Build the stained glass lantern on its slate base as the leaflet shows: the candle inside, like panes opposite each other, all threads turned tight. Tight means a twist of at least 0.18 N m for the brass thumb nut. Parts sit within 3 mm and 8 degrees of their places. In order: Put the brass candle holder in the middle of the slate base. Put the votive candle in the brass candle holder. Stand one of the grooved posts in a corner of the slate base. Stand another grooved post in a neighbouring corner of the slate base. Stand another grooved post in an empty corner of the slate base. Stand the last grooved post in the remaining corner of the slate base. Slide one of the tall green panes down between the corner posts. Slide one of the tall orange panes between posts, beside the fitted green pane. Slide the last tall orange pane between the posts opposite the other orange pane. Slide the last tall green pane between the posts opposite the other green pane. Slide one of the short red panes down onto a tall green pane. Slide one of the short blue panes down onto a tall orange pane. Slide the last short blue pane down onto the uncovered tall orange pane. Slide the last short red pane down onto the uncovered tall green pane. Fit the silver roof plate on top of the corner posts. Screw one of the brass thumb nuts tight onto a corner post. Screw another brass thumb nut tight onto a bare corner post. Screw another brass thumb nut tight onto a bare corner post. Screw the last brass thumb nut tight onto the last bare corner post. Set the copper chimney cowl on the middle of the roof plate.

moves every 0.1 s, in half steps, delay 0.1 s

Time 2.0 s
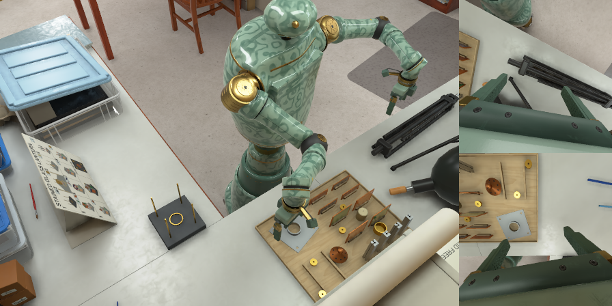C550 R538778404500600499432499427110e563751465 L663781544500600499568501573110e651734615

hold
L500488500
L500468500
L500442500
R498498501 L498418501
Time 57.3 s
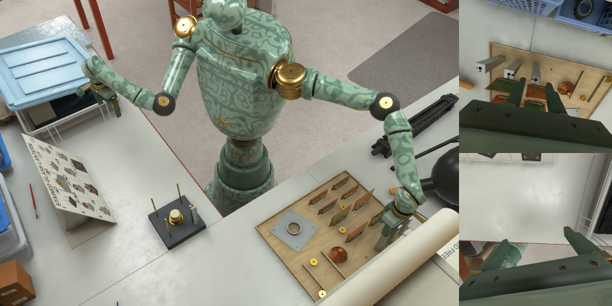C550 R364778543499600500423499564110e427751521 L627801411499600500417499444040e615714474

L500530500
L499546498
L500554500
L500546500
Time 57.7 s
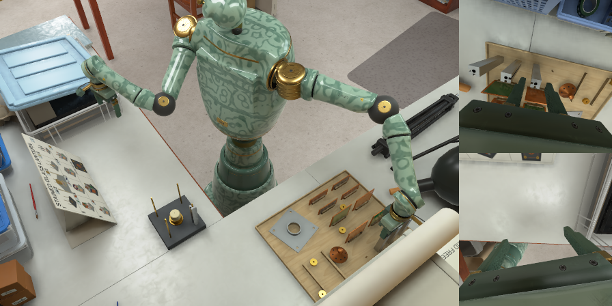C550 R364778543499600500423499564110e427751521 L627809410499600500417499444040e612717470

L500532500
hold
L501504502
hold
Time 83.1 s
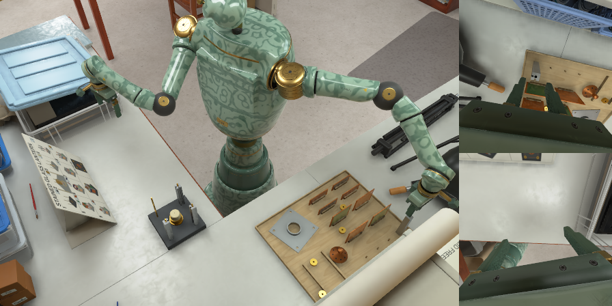C550 R364777543499600500423499564110e427751521 L652800427499600500417499444040e618711482

L500512500
L500506500
hold
hold
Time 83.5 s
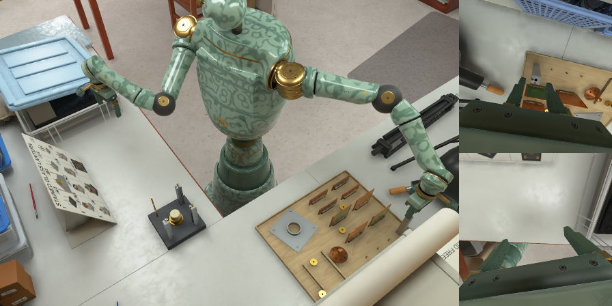C550 R364777543499600500423499564110e427751521 L652802427499600500417499444040e618712481

hold
hold
L500514500
L500530500
L499546498
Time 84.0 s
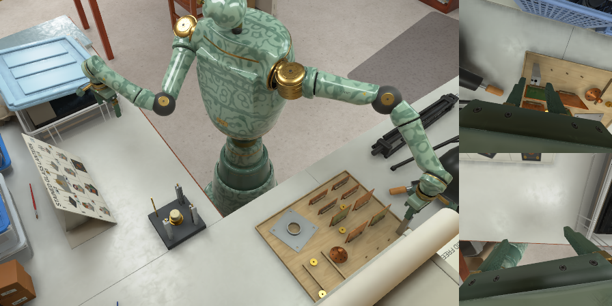C550 R364778543499600500423499564110e427751521 L652805427499600500417499444040e617714480

L499554498
L500546500
L500532500
L501516502
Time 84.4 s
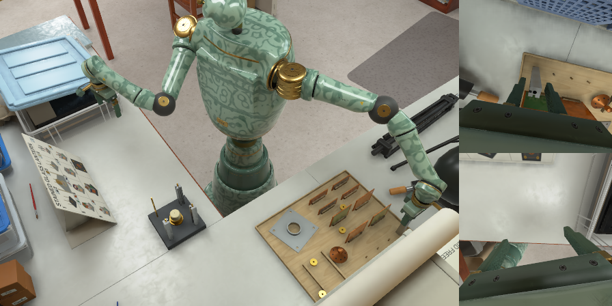C550 R364777543499600500423499564110e427751521 L652815427499600500417499444040e615720476

hold
hold
hold
L500498500500500500460
hold
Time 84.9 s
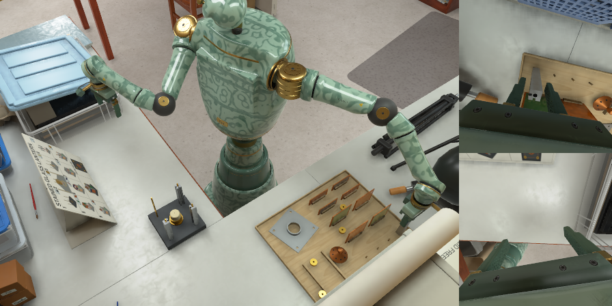C550 R364777543499600500423499564110e427751521 L652815427499600500417499444038e615721475

hold
hold
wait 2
L498482501e509490513
L498462501
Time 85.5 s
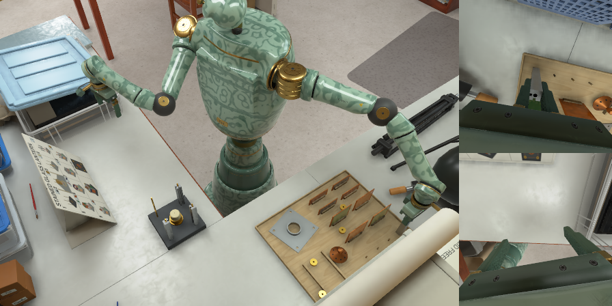C550 R364778543499600500423499564110e427751521 L652815427499600500417499444020e616720476

L495440503
L485424503500502500500
L453414505501508502500
L421416507499516503500e509428554
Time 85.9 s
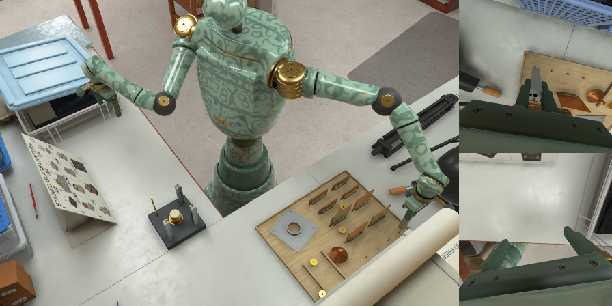C550 R364777543499600500423499564110e428751521 L649801427500600500416500445020e618708484

L393436509499520503500e504440550
L376462508501524502500e499454534
L369478508501526502500e497464517
L366484508501526502500e496472508
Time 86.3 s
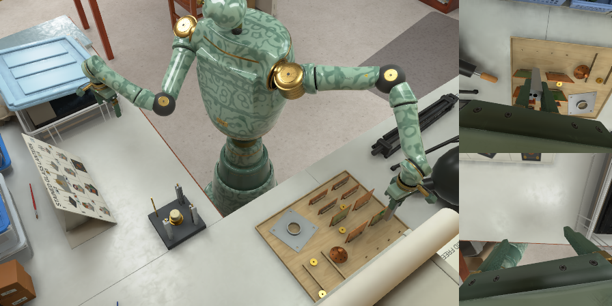C550 R364777543499600500423499564110e427751521 L626789429501600500409500459020e618696492

L365484511501524502500
L364482512501524502500
L365482511501524504500
L365484511501526504500e493504471
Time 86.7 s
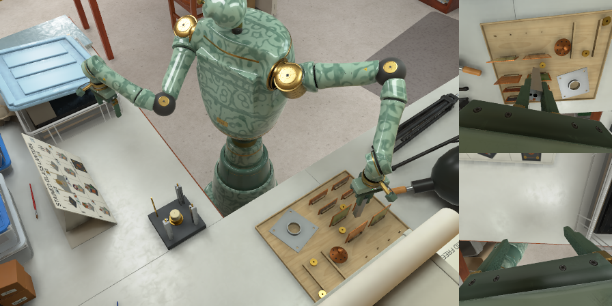C550 R364778543499600500423499564110e427751521 L598785431501600500403501477020e617692489

L366484512501526502500e491512461
L368484511501524502500e487520448
L367482509501524502500e484530436
L367482509501526502500e476538425
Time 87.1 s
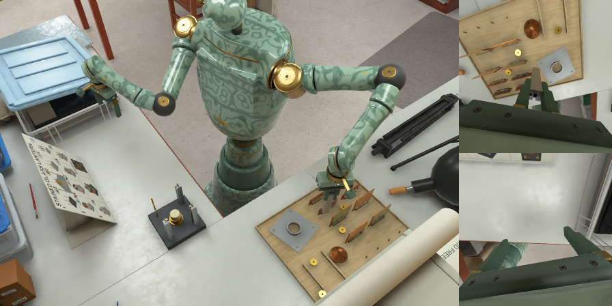C550 R364777543499600500423499564110e427751521 L569782433500600500400500495020e614696478

L370482510501526502500e469552417
L368484511501526502500e460570411
L367482509498526501500
L369482508500524500500
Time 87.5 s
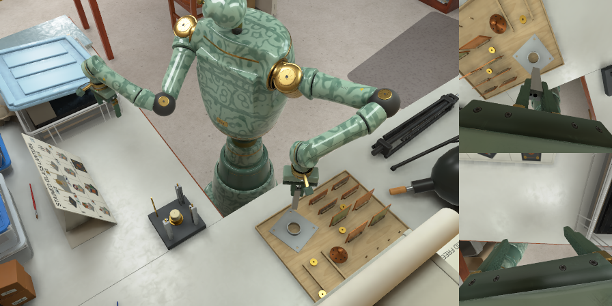C550 R364778543499600500423499564110e427751521 L541778436500600500401500515020e605711459

L369482508501524502500
L369484508501524502500
L368482511498526501500e373560426
L368482511498526501500e362538438
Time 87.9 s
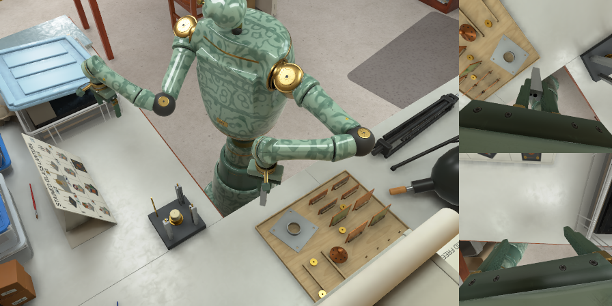C550 R364777543499600500423499564110e427751521 L513774437500600501405500532020e581729441

L368482511500526500500e363520450
L368482511501526502500
L370480510499526503500
L370482510498524501500e373478486
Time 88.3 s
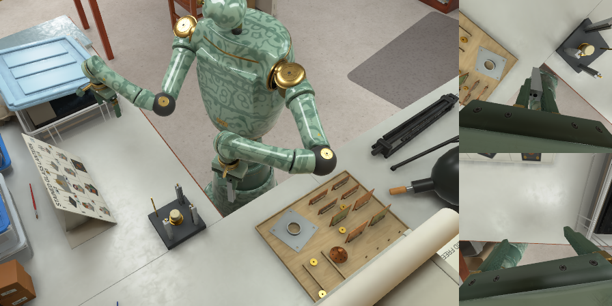C550 R364778543499600500423499564110e427751521 L484770440500600501413500550020e551731432

L370482510498524501500e374472498
L370482510499526503500
L370484510499526503500
L369482508499524503500
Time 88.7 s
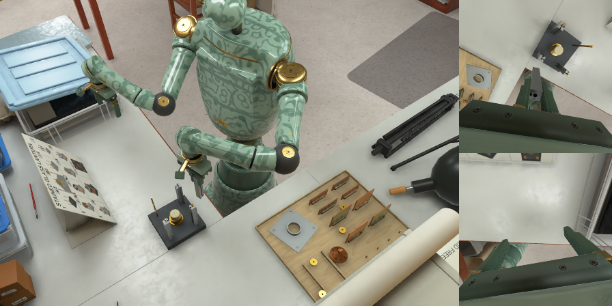C550 R364778543499600500423499564110e427751521 L456766442500600500424500566020e523725434

L369482508499524503500
L371484509499524503500
L385488507499522503500
L405496506499520503500
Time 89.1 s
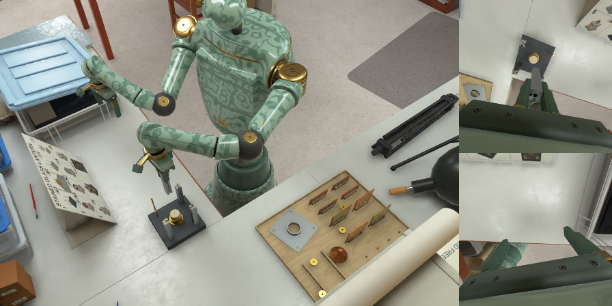C550 R364778543499600500423499564110e427751521 L428763444501600501437500578020e496717447

L443512502499512503500
L476524499
L496522498
L502514499
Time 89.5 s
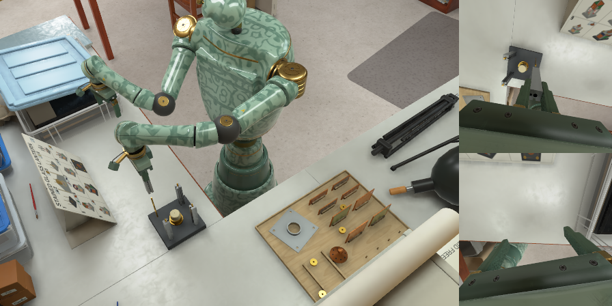C550 R364778543499600500423499564110e427751521 L417766445500600501443500582020e489718454

L502506499
L502502499
L502500499
hold
